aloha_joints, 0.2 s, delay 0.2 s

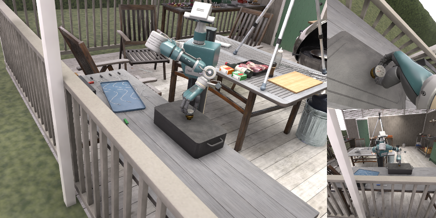R joints 113 -2 -106 102 83 -95 134, 455 123 153, -1 1 -100, 83 -55 -1, 37, tips 15 22 124, 24 74 125, 6 74 125, -10 43 56, -22 42 51. Torso joints 625. Base. Camera 1690 469 888, -80 -32 -50, -42 90 8
[1.971, -0.028, -1.853, 1.779, 1.447, -1.656, 2.337, 0.39, 0.015, 0.022, 0.124, 0.024, 0.074, 0.125, 0.006, 0.074, 0.125, -0.010, 0.043, 0.056, -0.022, 0.042, 0.051, 0.625, 0.000, 0.000, 0.000]

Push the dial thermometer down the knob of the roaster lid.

[1.970, -0.028, -1.855, 1.779, 1.448, -1.656, 2.337, 0.41, 0.015, 0.020, 0.124, 0.024, 0.075, 0.125, 0.006, 0.075, 0.125, -0.011, 0.043, 0.056, -0.022, 0.042, 0.051, 0.625, 0.000, 0.000, 0.000]
